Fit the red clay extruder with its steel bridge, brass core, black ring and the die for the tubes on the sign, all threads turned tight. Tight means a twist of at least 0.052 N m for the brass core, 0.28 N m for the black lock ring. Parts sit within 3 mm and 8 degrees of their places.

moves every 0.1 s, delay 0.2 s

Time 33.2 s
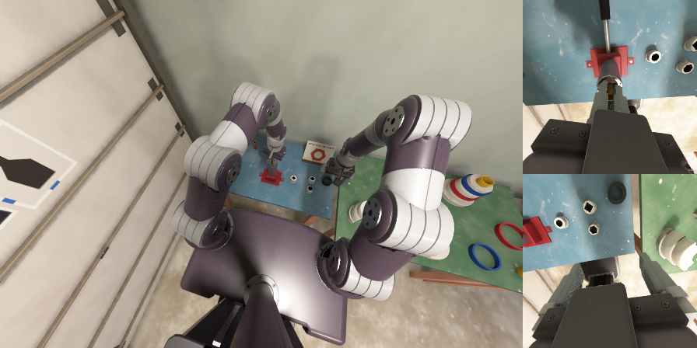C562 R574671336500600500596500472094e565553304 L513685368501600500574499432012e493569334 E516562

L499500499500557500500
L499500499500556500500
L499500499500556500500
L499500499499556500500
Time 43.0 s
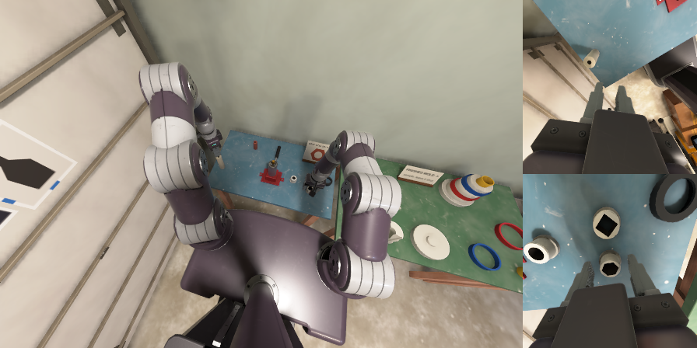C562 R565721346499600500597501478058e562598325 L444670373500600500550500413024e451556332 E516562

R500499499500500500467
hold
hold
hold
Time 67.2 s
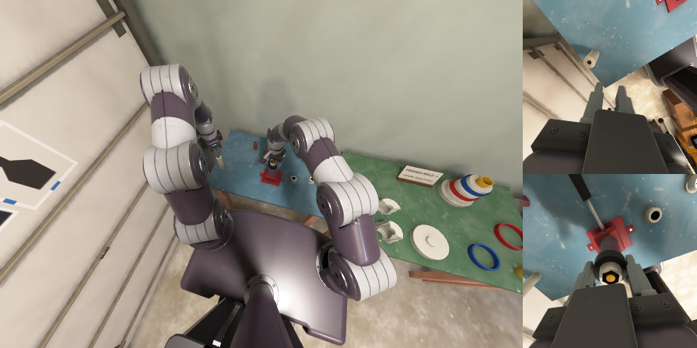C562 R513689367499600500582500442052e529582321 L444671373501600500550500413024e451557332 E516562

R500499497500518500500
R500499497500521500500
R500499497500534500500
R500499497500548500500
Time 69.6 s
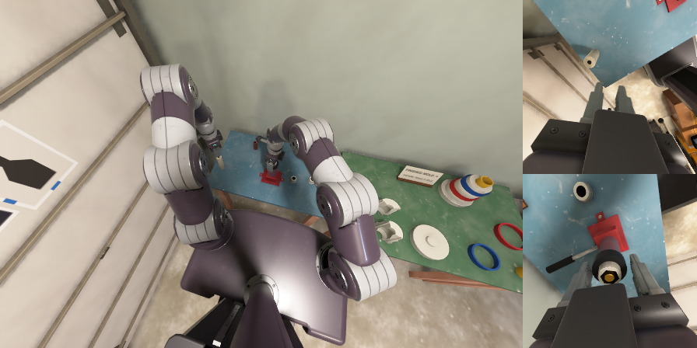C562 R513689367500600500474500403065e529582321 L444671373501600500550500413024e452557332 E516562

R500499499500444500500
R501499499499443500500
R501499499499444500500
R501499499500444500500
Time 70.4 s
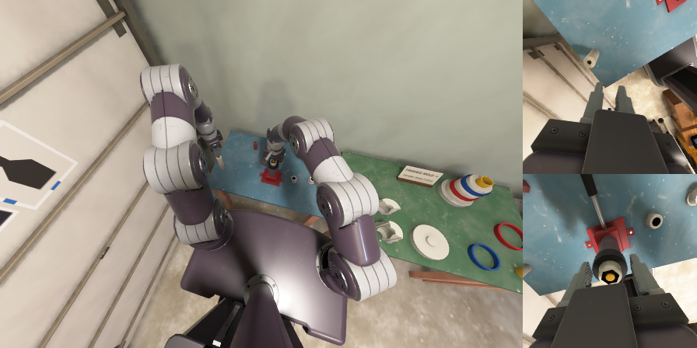C562 R513689367500600500598500482065e529582321 L444671373501600500550500413024e452557332 E516562

R501499499500443500500
R500499499500444500500
R500499498500443500500
R501499498500444500500
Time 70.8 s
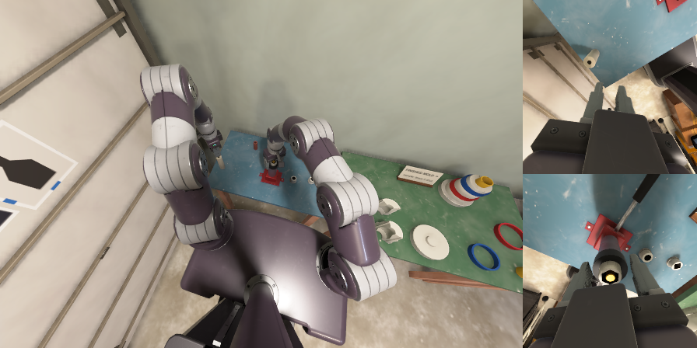C562 R513689367500600500580500560065e529583321 L444671373501600500550500413024e452557332 E516562

R501499499500444500500
R501499499500443500500
R500499499500443500500
R501499499500443500500
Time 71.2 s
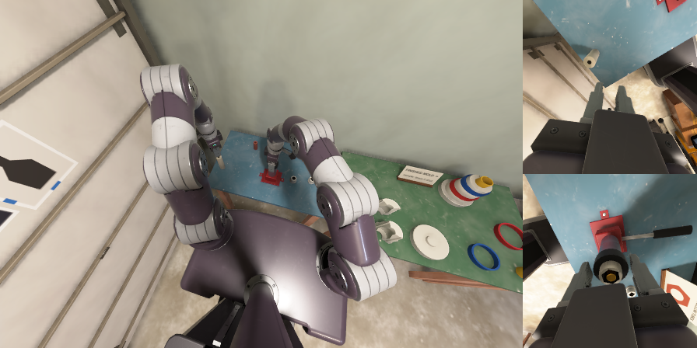C562 R513689367500600500510500600065e529582321 L444671373501600500550500413024e452557332 E516562

R501499499500444500500
R501499499500443500500
R500499499500443500500
R500499499500444500500
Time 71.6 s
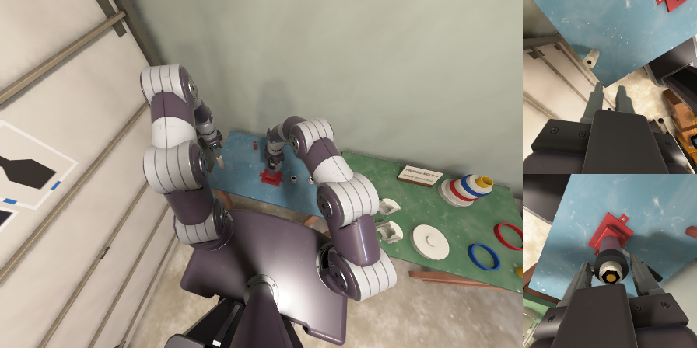C562 R513689367500600500433500574065e529582321 L444671373501600500550500413024e452557332 E516562

R501499499500444500500
R501499499500447500500
R501499499500467500500
R500499499500487500500
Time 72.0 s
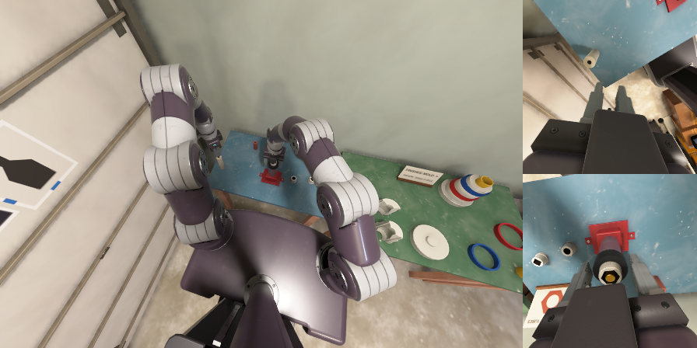C562 R513689367500600500400500503065e529582321 L444671373501600500550500413024e452557332 E516562

hold
R501499499500501501472
hold
hold
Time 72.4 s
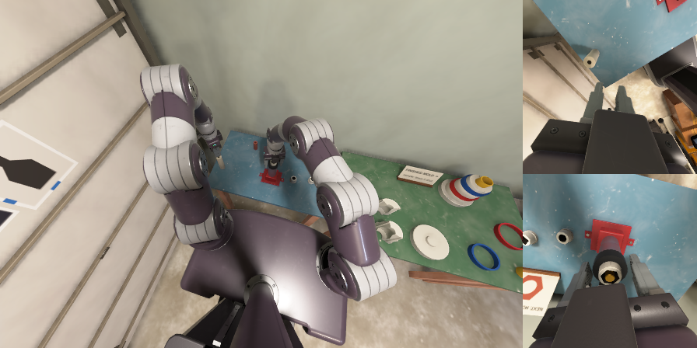C562 R513689367500600500400500492052e529583321 L444671373501600500550500413024e452557332 E516562

R500499498501500500500
hold
hold
R501499498500500500500
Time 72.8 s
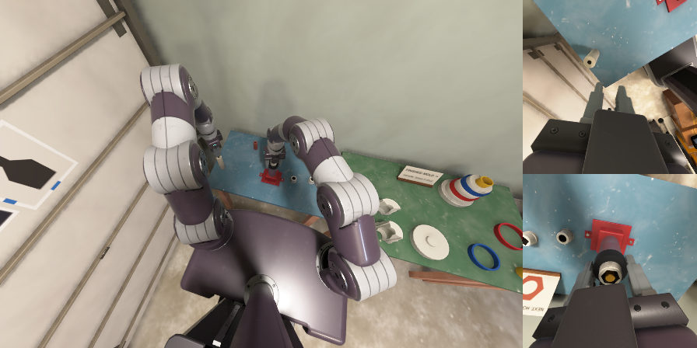C562 R513689367500600500400500492052e528582320 L444671373500600500550500413024e451557332 E516562

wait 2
R501499498500523500500
R501499498500546500500
R501499498500556500500
R501499498501557500500
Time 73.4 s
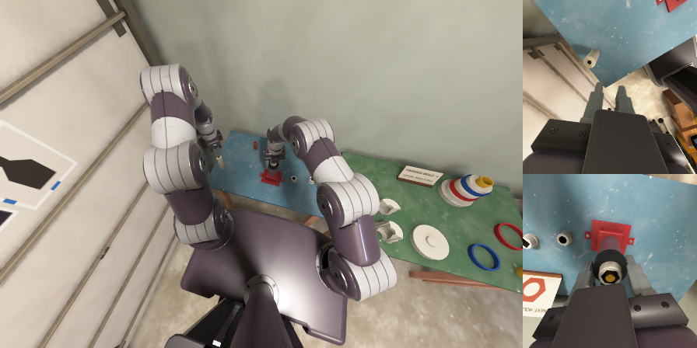C562 R513689367500600500401500514052e529582321 L444671373501600500550500413024e452557332 E516562

R501499498501557500500
R501499498501554500500
R501499498501542500500
R501499498501529500500
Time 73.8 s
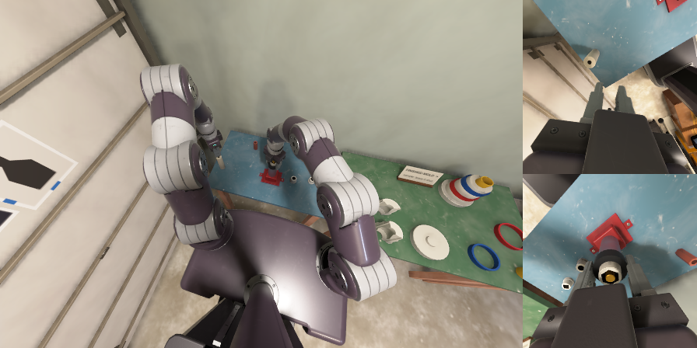C562 R513689367500600500434500575052e529582320 L444671373501600500550500413024e452557332 E516562

R501499498501521500500
R501499498501519500500
R501499498501519500500
R501499498501519500500
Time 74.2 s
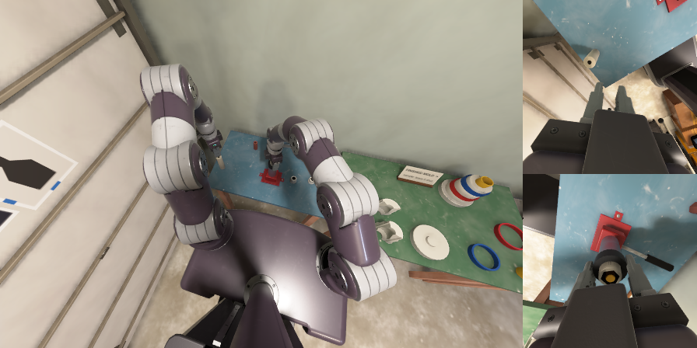C562 R513689367500600500480500598052e529583320 L444671373501600500550500413024e452557332 E516562

R501499498501519500500
R501499498501519500500
R501499498501519500500
R501499498501519500500
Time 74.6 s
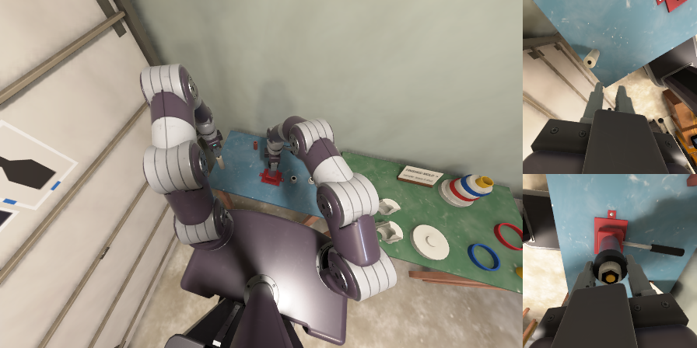C562 R513689367500600499507501600052e529583320 L444671373501600500550500413024e452557332 E516562

R501499498501519500500
R501499498501522500500
R501499498501534500500
R501499498501545500500
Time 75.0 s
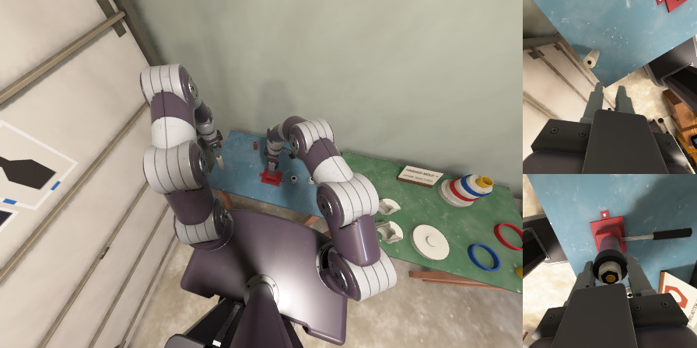C562 R513689367500600499535500594052e529583321 L444671373501600500550500413024e452557332 E516562

R501499498501540500500
R501499498501528499500
R501499497500520499500
R501499497500519500500
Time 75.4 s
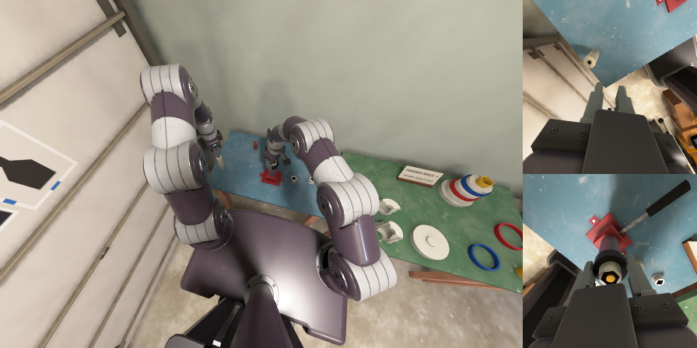C562 R513689367500600500578500562052e529583321 L444671373501600500550500413024e452557332 E516562

R501499497500519499500
R501499497500521499500
R501499497500534499500
R501499497500545499500
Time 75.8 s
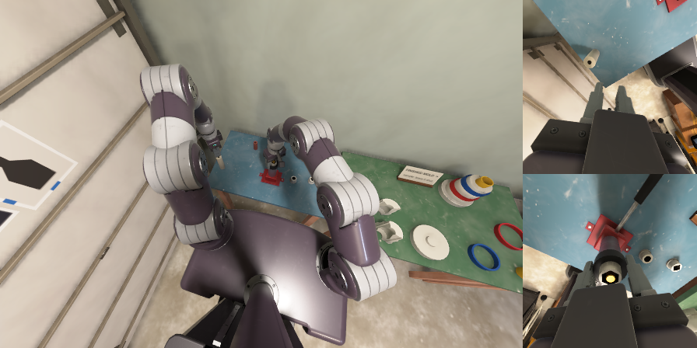C562 R513689367500600500593501538052e529583320 L444671373501600500550500413024e452557331 E516562

R501499497500540499500
R501499497500528499500
R501499497500521499500
R501499497500519499500
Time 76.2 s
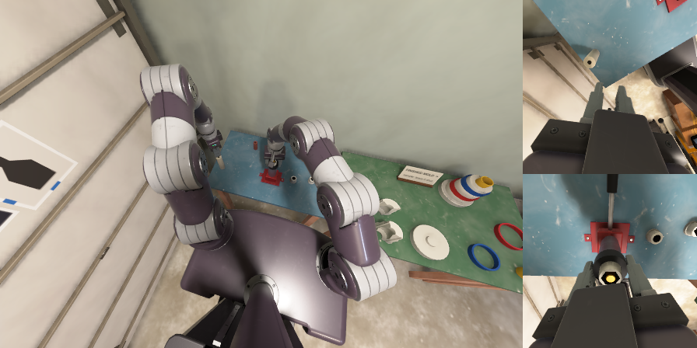C562 R513689367499600500599500485052e529583320 L444671373501600500550500413024e452557332 E516562

R501499497500519499500
R501499497500521499500
R500499497500534499500
R500499497500548500500
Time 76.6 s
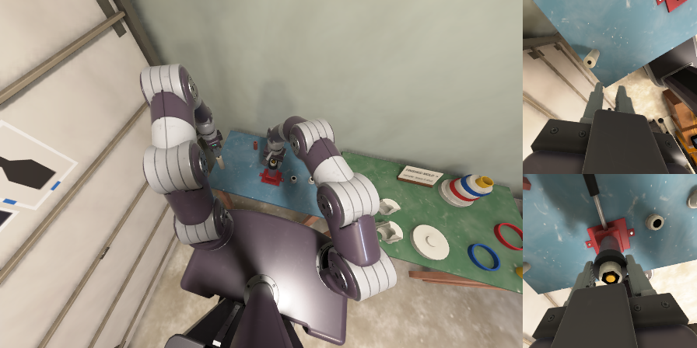C562 R513689367499600500590500457052e529583320 L444671373501600500550500413024e452557332 E516562

R500499497500555500500
R500499499500498500500
hold
hold
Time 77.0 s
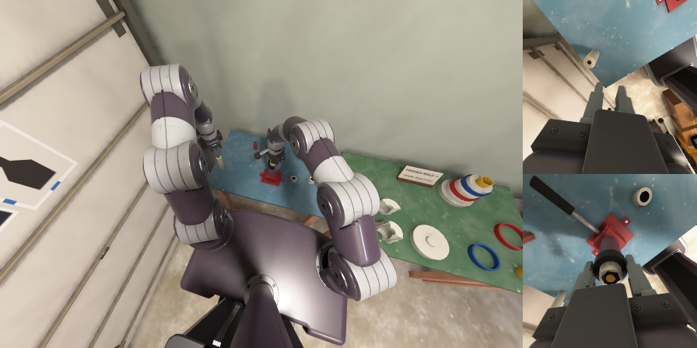C562 R513690367499600500551500414052e529583320 L444671373501600500550500413024e451557332 E516562

hold
hold
R500499499500506500500
R500499499500512500500
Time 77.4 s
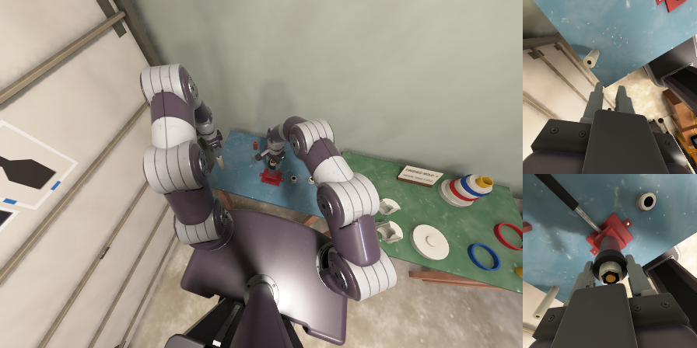C562 R513690367499600500569500428052e529583321 L444671373501600500550500413024e451557332 E516562

R500499499500517500500
R500499499500517500500
R500499499500512500500
hold
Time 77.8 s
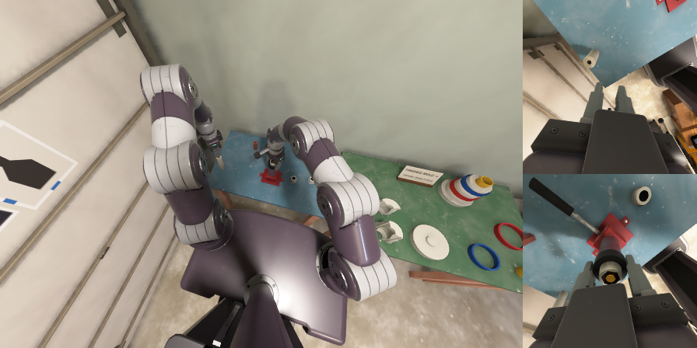C562 R513690367499600500554500416052e529583321 L444671373501600500550500413024e451557332 E516562

hold
R500499499500505500500
R500499499500507500500
hold
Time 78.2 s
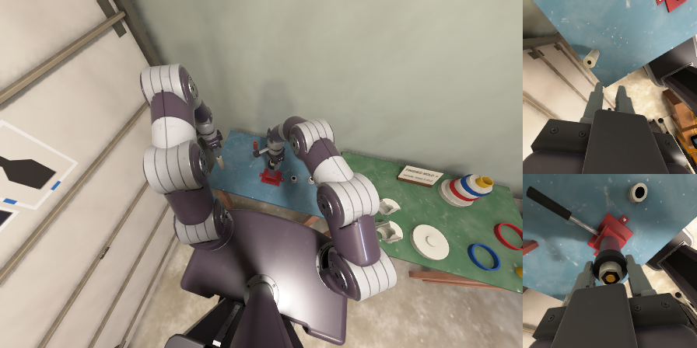C562 R513690367499600500550500414052e529583321 L444671373501600500550500413024e451557332 E516562

R500499499500503500500
hold
hold
R500499499500505500500
R500499499500507500500
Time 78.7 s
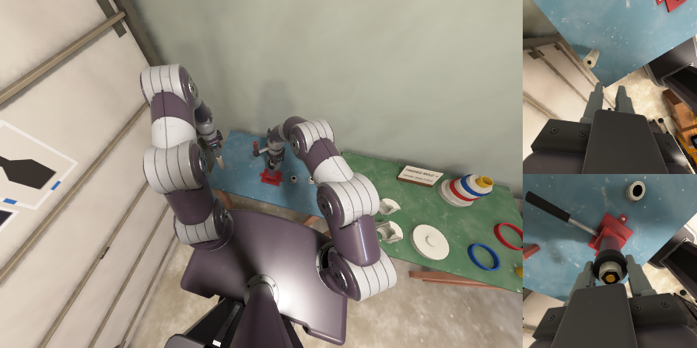C562 R513690367499600500547500412052e529583321 L444671373501600500550500413024e451557332 E516562

R500499499500506500500
hold
hold
R500499499500506500513
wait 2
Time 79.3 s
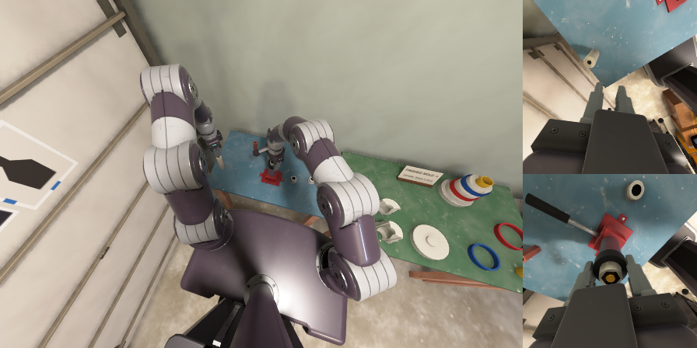C562 R513690367500600500546500411052e529583321 L444671373501600500550500413024e451557332 E516562

hold
hold
hold
R501497499
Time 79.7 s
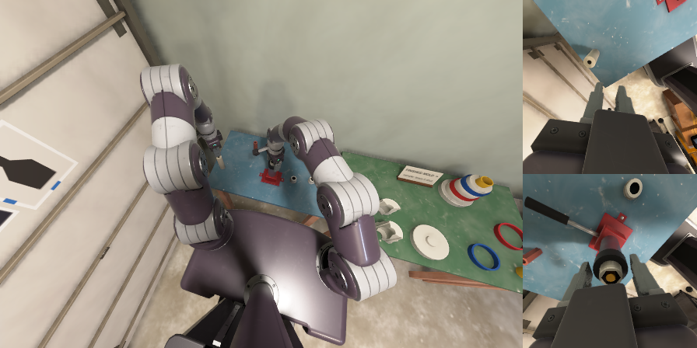C562 R513690367500600500542500409065e529583321 L444671373501600500550500413024e452557332 E516562

R501490499
R501482499
R503473498
R508467495
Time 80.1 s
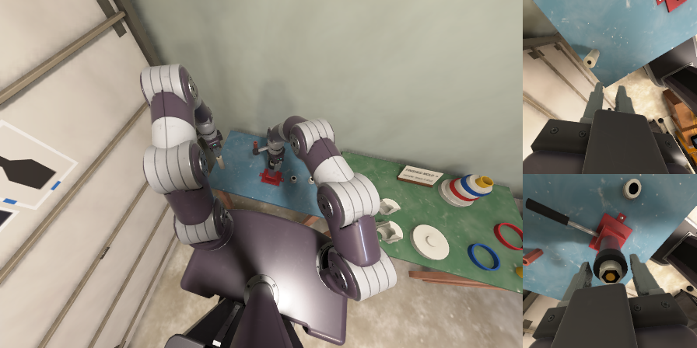C562 R513687367500600500541500409065e529580320 L444671373501600500550500413024e452557332 E516562

R522471488
R537480481
R546487476500500499500
R549490475
